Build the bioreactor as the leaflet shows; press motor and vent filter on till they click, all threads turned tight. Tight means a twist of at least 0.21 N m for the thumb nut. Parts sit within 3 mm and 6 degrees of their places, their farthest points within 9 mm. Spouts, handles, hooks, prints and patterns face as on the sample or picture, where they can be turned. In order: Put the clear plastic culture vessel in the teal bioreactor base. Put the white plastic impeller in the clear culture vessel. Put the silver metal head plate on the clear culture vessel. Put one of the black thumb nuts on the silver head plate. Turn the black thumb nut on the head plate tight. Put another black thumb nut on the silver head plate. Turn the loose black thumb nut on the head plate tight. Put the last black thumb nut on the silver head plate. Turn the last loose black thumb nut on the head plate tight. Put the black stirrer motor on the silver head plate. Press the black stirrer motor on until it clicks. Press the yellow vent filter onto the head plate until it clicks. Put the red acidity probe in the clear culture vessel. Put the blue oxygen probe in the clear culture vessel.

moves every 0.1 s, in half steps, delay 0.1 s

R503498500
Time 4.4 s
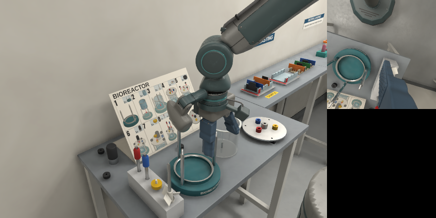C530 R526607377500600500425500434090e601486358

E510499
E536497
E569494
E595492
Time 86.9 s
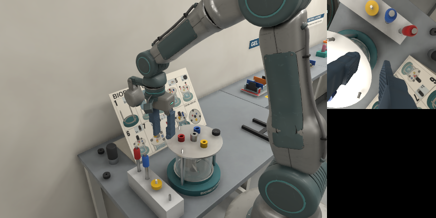C530 R486628427501600501410501543039e546514376

R406550502499426503500
R408554501499424502500
R410558500500424502500
R412560499500424504500
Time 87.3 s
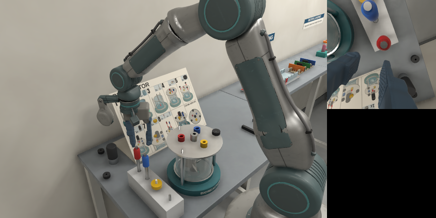C530 R465639427501600500401501487039e528523384

R415562495499424504500
R420564491501424503500
R423568486501426503500
R433566483500430503500
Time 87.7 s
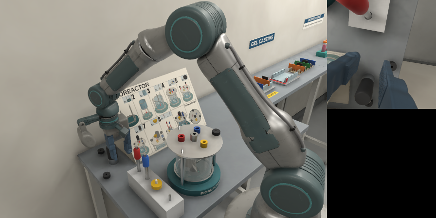C530 R447653426500600501424501435039e513535388

R453552485500448503500
R471532490501468502500
R488514496501484502500
hold
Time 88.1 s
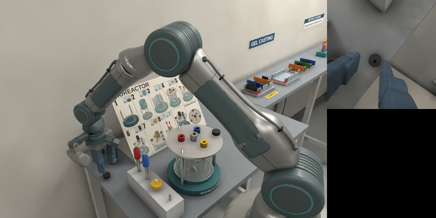C530 R437663423500600501450501413039e505541388

hold
hold
hold
hold
hold
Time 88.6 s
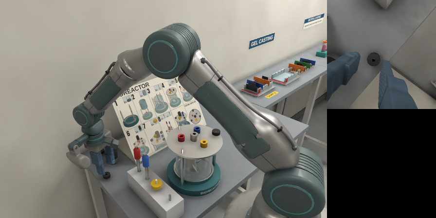C530 R437664423500600501451500413039e505541388

R505496502
hold
hold
hold
R500512500
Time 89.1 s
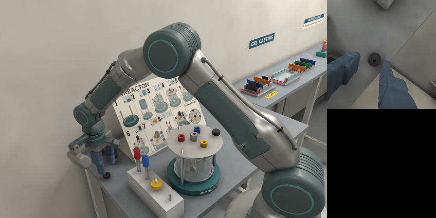C530 R438663423499600501451500413039e506541389

R499526498
R500536500
R503536501
R505528502
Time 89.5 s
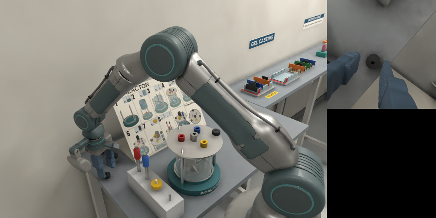C530 R437670423500600501451501413039e503545390

R504518502
R504506502
hold
hold
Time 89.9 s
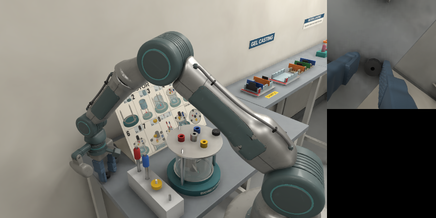C530 R437674424500600501451500413039e502546391

R502496499498500501461
hold
R503498501500500500500
hold
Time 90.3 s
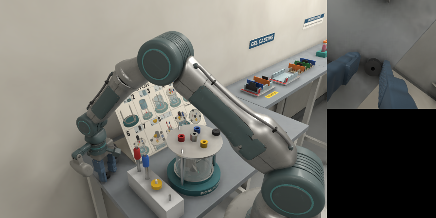C530 R437673424499600500451500413026e502546391

hold
hold
R502494499
R502480499
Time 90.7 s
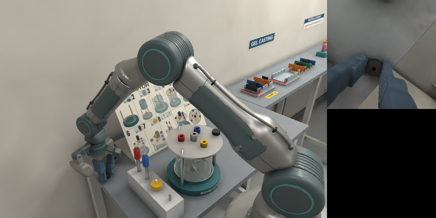C530 R437673424500600500451500413025e502546391

R502466499
R504456500
R504458500
R503474501
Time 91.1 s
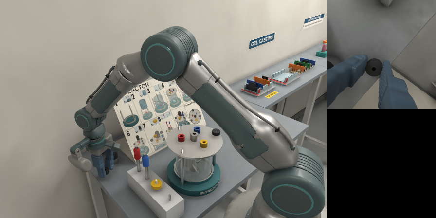C530 R438666424499600500451500413025e505542389

hold
hold
hold
R510482494500488500500
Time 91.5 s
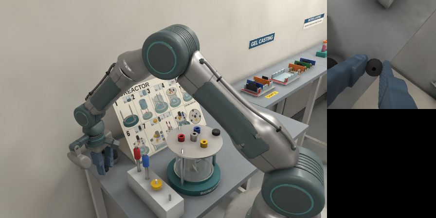C530 R437665424500600500451500413025e505542389

R519466489500474500500
R533440481500454500500
R546422475500436500500
R554410472499428498500
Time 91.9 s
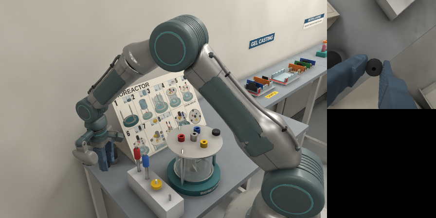C530 R444654420499600501482500402025e513533385

R556408473500426498500
R559410475500426498500
R566414478500428498500
R576422483499434498500
